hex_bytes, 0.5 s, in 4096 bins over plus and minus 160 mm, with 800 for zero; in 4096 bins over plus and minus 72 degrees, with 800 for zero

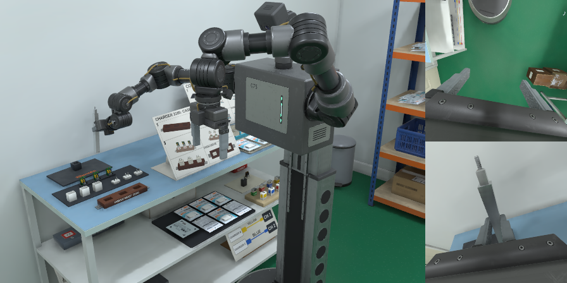R -557 717 1954, -70 41 58, 69 19 70, 19. L -18 471 1119, 0 100 0, 61 0 -79, 110. Base. Camera 1703, -1 38 93, 100 2 0

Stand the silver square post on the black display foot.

6323687A47DD8D170BFF8800800800800800800000800800800
